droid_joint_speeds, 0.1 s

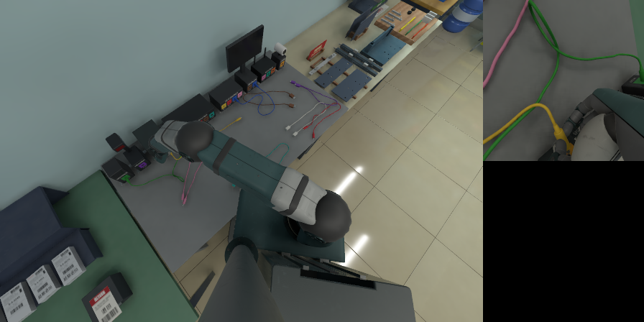R joints -69 75 66 17 -89, 327 607 33, 67 6 -74, -66 50 -55, 2, tips 18 34 107, 19 57 108, 6 45 62. Torso joints 778. Base. Head 9 69. Camera -5 182 903, 36 5 -93, 15 -99 0

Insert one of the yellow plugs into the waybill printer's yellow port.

[0.01, 0.12, -0.32, 0.42, -0.01, 1.00, 0.000, 0.000, 0.000, 0.000, 0.000, 0.000, 0.000, 0.000, 0.000, 0.000, 0.000, 0.000, 0.00, 0.00, 0.00]
